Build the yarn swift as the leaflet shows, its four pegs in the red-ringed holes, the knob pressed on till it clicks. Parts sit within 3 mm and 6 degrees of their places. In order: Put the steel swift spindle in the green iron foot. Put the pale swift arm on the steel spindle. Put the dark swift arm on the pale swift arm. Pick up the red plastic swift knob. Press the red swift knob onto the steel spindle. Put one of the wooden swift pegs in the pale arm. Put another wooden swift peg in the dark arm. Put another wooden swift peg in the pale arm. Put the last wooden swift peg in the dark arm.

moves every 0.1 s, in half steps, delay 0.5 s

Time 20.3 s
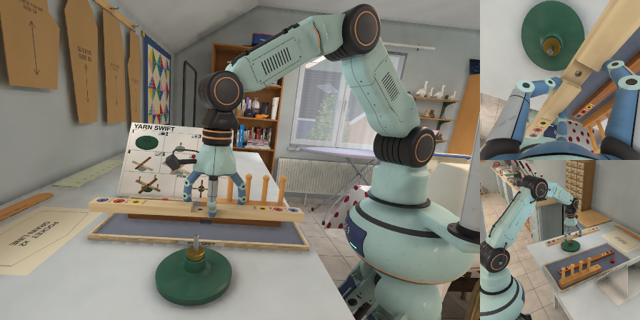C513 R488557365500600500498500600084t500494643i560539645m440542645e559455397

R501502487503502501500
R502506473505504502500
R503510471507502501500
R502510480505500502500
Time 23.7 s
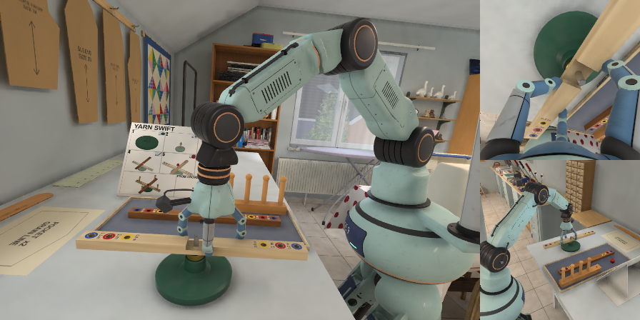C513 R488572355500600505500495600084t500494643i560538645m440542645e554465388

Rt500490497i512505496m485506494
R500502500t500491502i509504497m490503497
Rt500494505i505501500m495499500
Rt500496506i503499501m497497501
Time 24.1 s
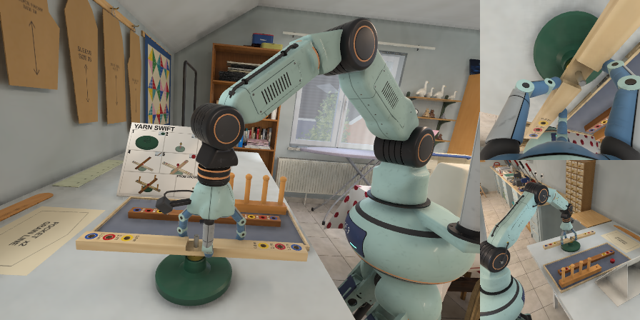C513 R488572355499600505500495600087t500493642i561540646m439544646e554465388

Rt500498504i503499500
Ri503500499
hold
Ri501500500
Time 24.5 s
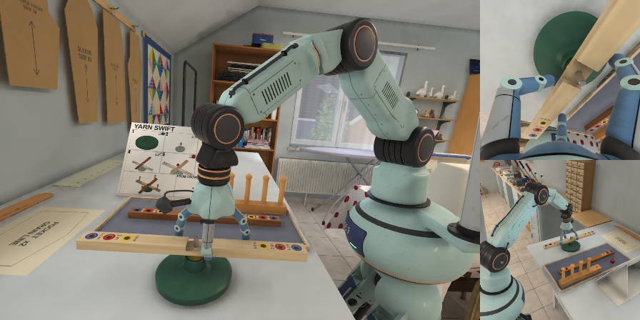C513 R488572355499600505500495600114t500481641i573545643m424549641e554465388

Ri501500500m500499500
R500496500
R500478500t500501500
R501460502498500501500
R501454513495500509500
R500462526492500517500
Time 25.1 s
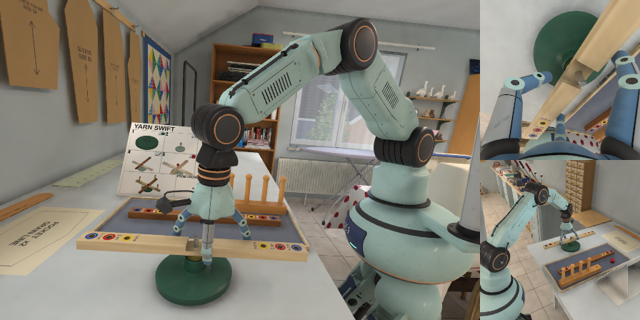C513 R488572355499600505500495600118t500477646i577545643m422546642e554465388

R499478539488500523500
R501496549488498527500
R502508556489498531500
R501512563488498533500
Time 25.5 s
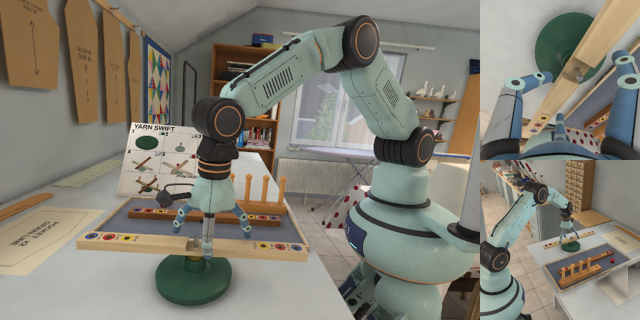C513 R488567355499600504500496600118t500478646i577545643m422545642e555463389

R500516576492498532500
R499520585496498526500
R497522590499500513500
R495520596506502499500
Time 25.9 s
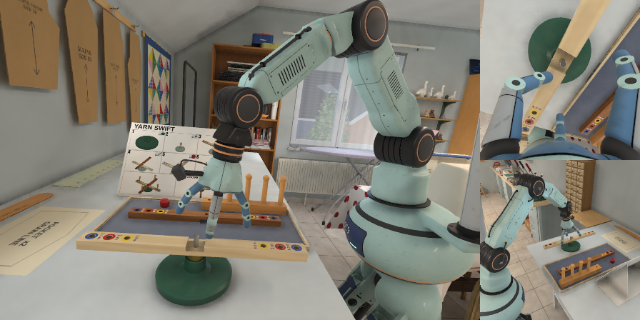C513 R488563362483598497499503600118t500478646i577545643m422545642e563452396

R494520592511502485500
R491518582511500474500
R491516571510500467500
R494514563509500466500
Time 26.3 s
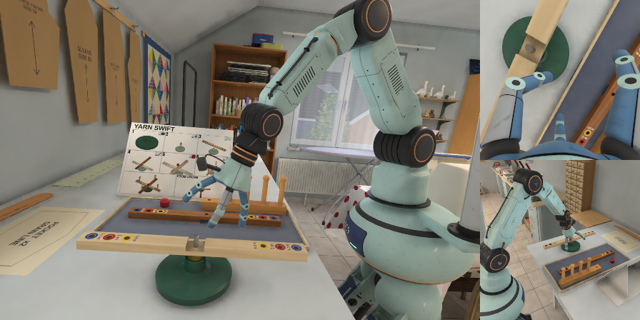C513 R488566378461592491496508600118t500478646i577545643m422545642e567445405

R495512559506500467500
R493512555505500470500
R494510548503500477500
R498508536501500487500
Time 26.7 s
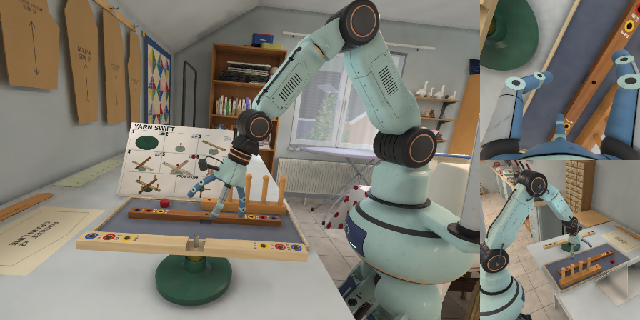C513 R487570398469595496497504600118t500478646i577545643m422545642e564447412

R500506520499500494500
hold
hold
hold
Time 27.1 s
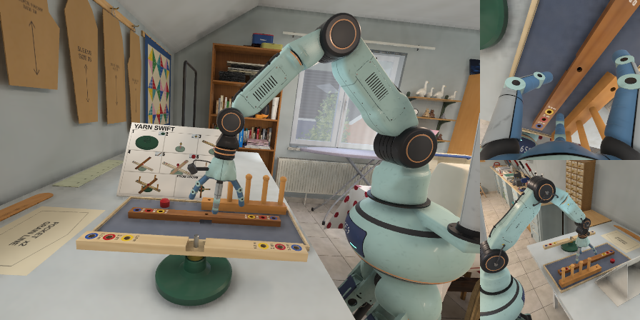C513 R487573411493600500497500600118t500478646i577545643m422545642e556454417

Rt500498500i492495503m510494504
hold
Ri492495503m510494504
Ri494497502
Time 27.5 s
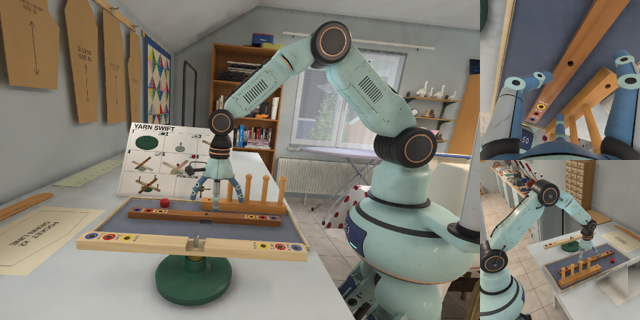C513 R486575416500600499497501600118t500478646i577545643m422545642e553457419

Ri496498501
hold
Rt500499501
hold
Rt500499500
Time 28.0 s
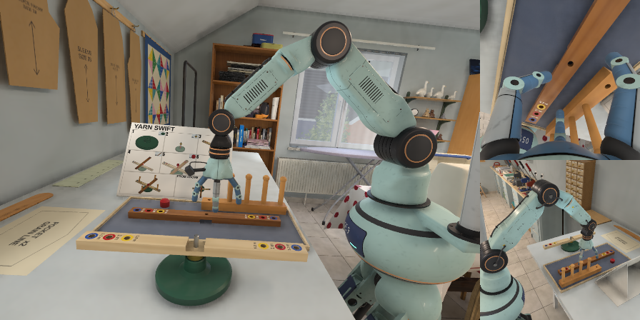C513 R486575416500600500498500600106t500477646i570540646m431540646e553456419

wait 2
R502522499502498499500
R502542499
R502546499
R500536500
R500522500
R500506500
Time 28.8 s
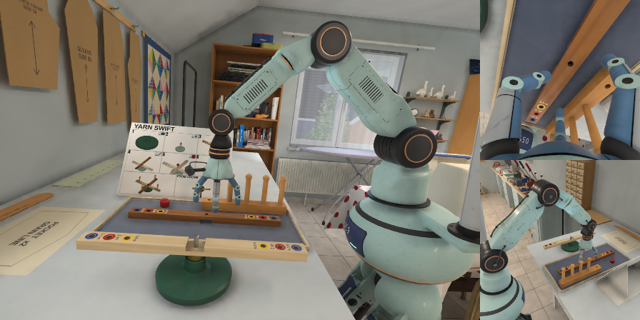C513 R486575416500600500498500600102t500475646i566538647m434538647e553456419

hold
hold
Rt500510500i494497500m505497500
Rt500519496
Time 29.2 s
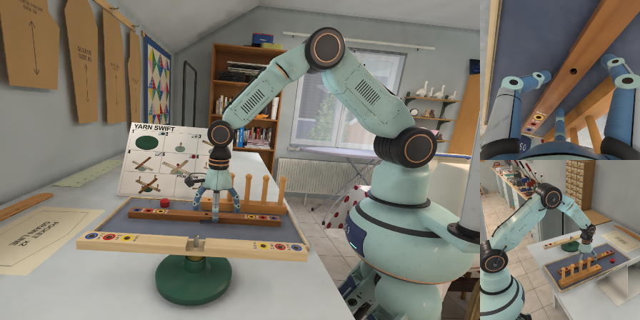C513 R487583416500600500497500600102t500475646i566538647m434538647e550461418

Rt500520494i494497500m505497500
Rt500522490i494496500m506497500
Rt500523487i494495500m506495500
Rt500522487i493491501m506493501
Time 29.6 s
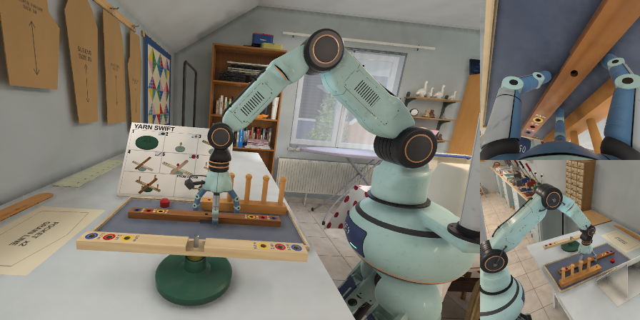C513 R487584416500600500497500600102t500475646i566538647m434538647e549461418

Rt500519488i492486501m505489501
Rt500516489i492483502m505487502
hold
hold
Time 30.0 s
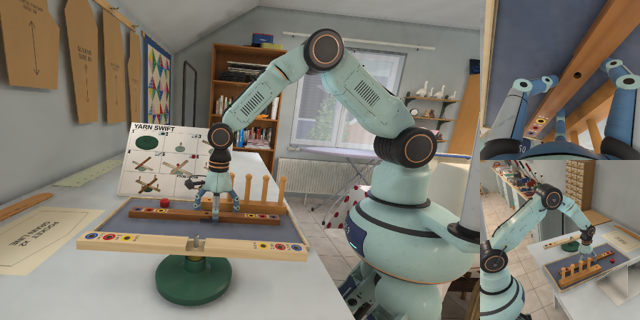C513 R487584416500600500497500600086t500490644i560537646m439538646e549461418

R500474500
R499448498
R500422489
R500412478500498500500
R500430474500484500500
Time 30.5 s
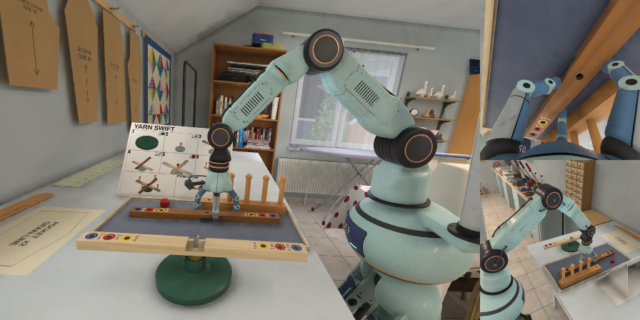C513 R487584416500600500497500600085t500494643i560539645m439541645e549461418

R499458472500470500500
R499478472500466500500
R499482468500464500500
R500486463500462500500
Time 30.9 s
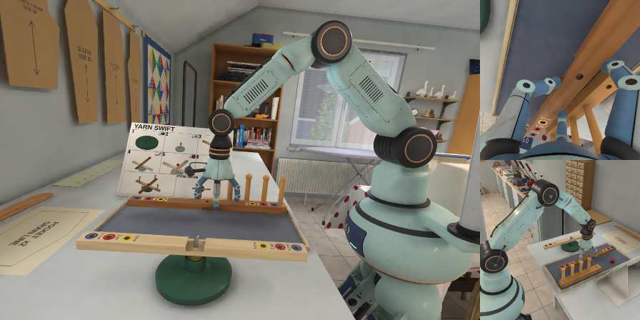C513 R487572414500600500497500600085t500494643i560539646m439541645e553456418

R499490461500462500500
R499492461500464500500
R499492461500464500500
R500492459500464500500
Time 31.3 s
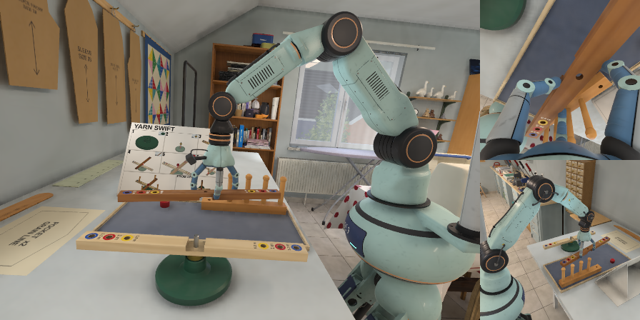C513 R486563408500600500476500597085t500494643i560539646m439541645e558452416

R500492459500464500500
R500492459498462501500
R500492459498462501500
R500492459500464500500
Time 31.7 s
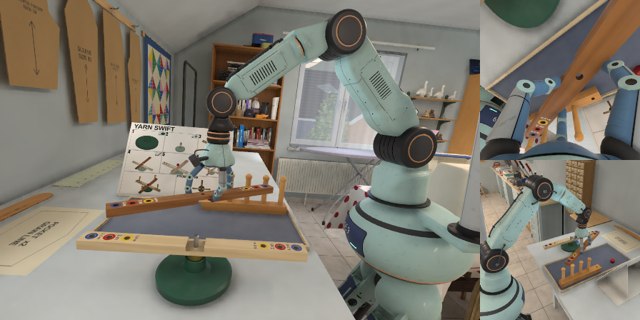C513 R486561400500600501450500586085t500494643i560539646m439541645e558452412

R500492459500464500500
R500492459498464501500
R500490459498464501500
R498490460500464500500
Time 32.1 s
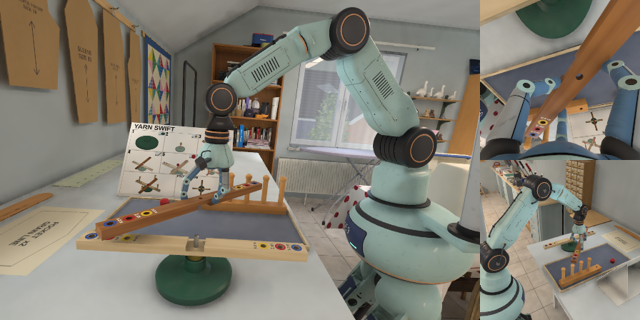C513 R486560391500600500427500569085t500494643i560539646m439541645e558452408

R498492460500462500500
R500492459498462501500
R500492459498464501500
R499494461500466500500
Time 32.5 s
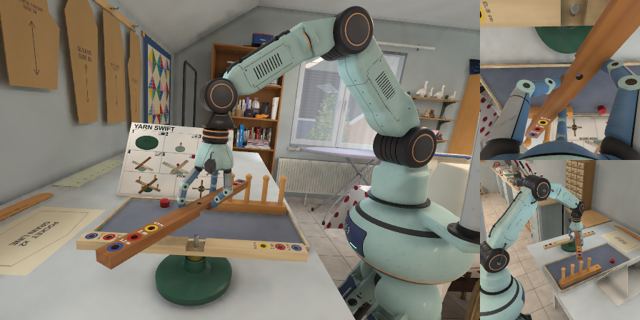C513 R486558382500600500411500546085t500494643i560539646m439541645e558453405

R499500468500468500500
R501512476498478501500
R501520487498490501500
R500516496
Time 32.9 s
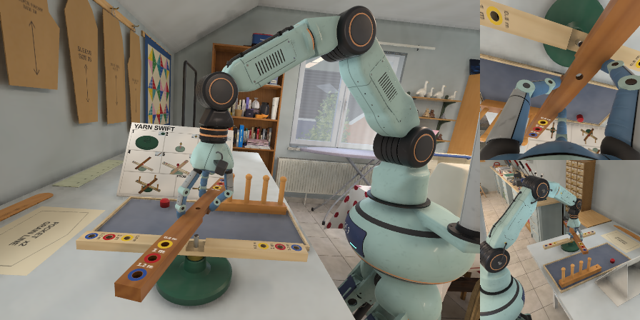C513 R485557373500600500402500519085t500494643i560539646m439541645e558455401

R499504498
hold
hold
hold
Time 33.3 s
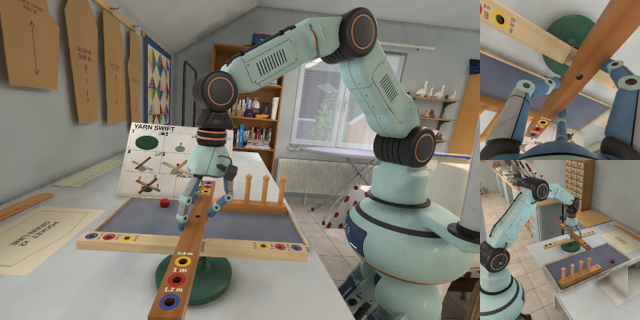C513 R485558366500600500400500500085t500494643i560538646m439541645e557457397

R500504500501500502500
R500508500
R502510499499500503500
R502508499
R500508500499500503500
R500510500
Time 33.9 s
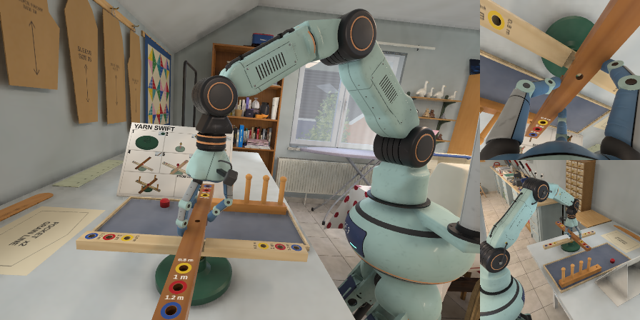C513 R485559366500600500400500499085t500494643i560539646m439541645e557458397

R500510500
R500510500
R500508500
R500506500
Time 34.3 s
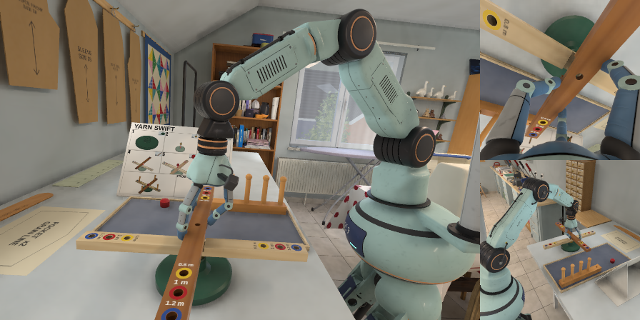C513 R485562366498600500400498499085t500494643i560539646m439541645e556458396

R500504500
R500504500
R500506500
R500508500
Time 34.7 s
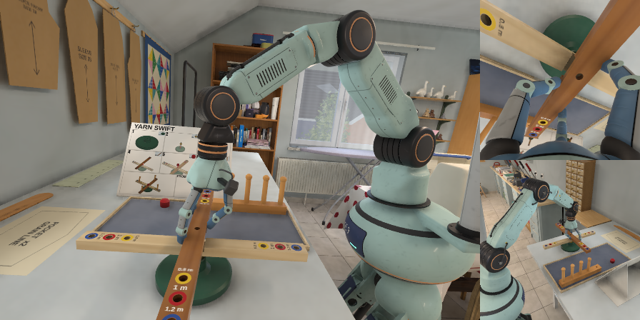C513 R485564366498600500400498499085t500494643i560539646m439541645e556459396

R500510500
R500510500
R502510499
R502510499
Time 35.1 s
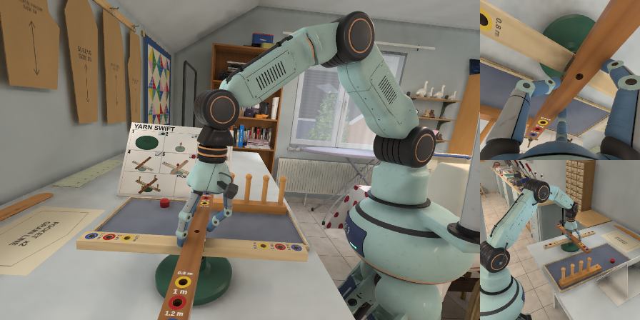C513 R485565366498600500400498499085t500494643i560539646m439541645e555459396

R500510500
R500510500
R500498500
hold
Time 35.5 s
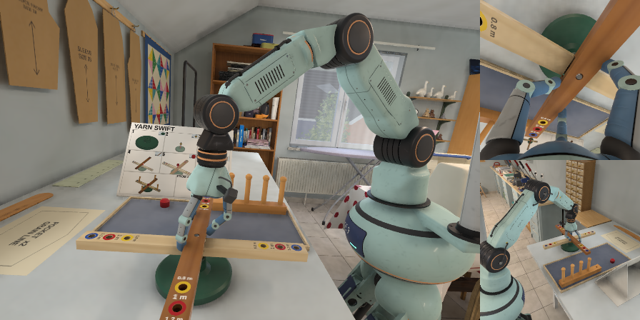C513 R485568366498600500400498499085t500494643i560539646m439541645e555460395

R500500500
hold
hold
hold
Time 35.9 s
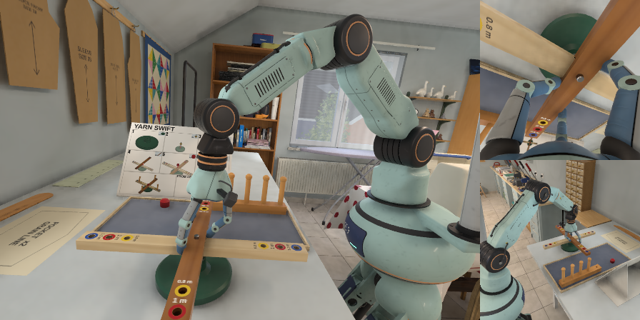C513 R485569366497600500400497499085t500494643i560539645m439541645e554461395

hold
R501502502
R501506502
R500508500
R500510500
R500514500
R500498500
R500498500
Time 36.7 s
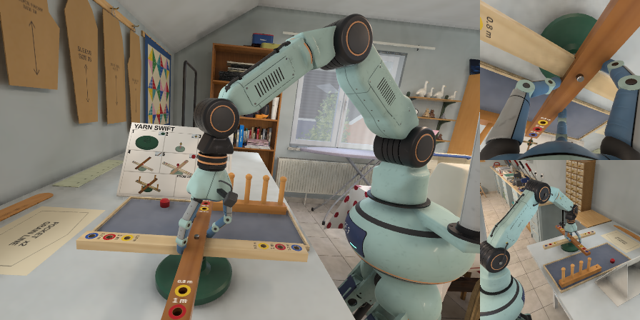C513 R485569366497600500400497499085t500494643i560539646m439541645e554461395

hold
hold
hold
hold
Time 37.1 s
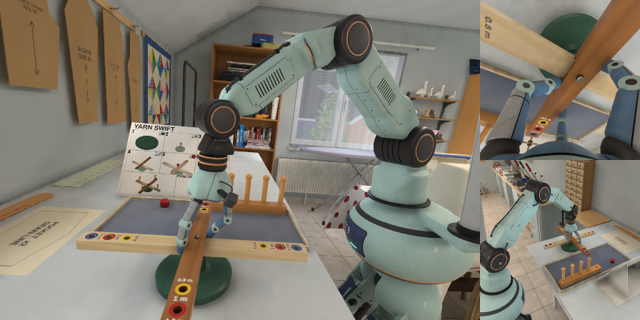C513 R485569366497600500400497499084t500494643i559539645m439542645e554461395

R500488500
R501478502
R500472500
R502474499
R502482499
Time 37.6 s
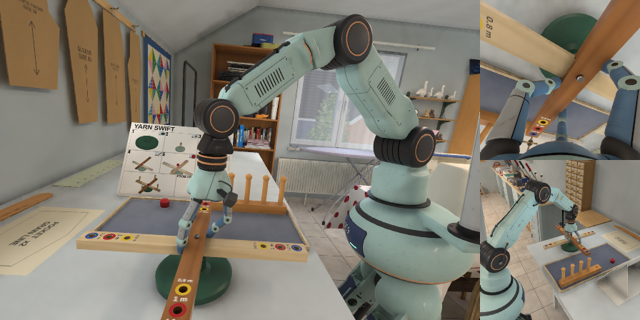C513 R485569366498600500400498499084t500494643i559539646m439542645e554461395

R500494500
hold
hold
hold
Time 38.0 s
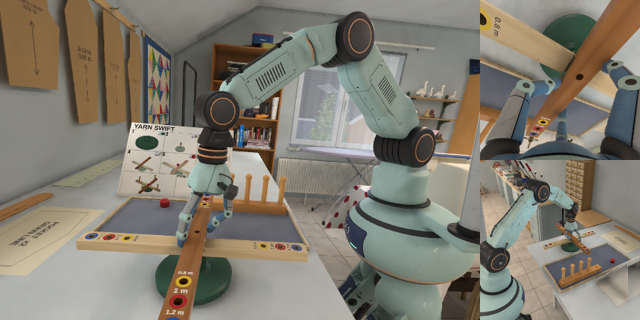C513 R485565366498600500400498499084t500494643i559539646m439542645e555459396

R500502500
R499504498502502499500
R499504498
R500504500
R500504500
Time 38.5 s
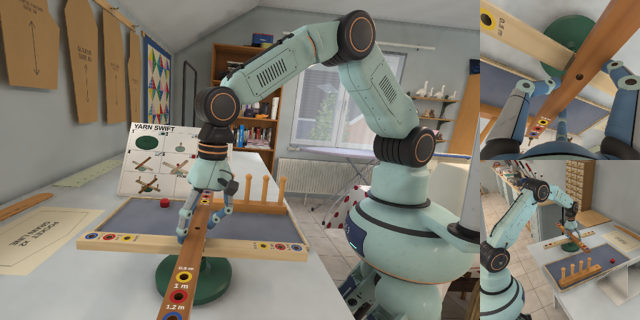C513 R485564366498600500400498499084t500494643i559539646m439542645e556458396

R500504500
R500506500
R500510500
R500510500
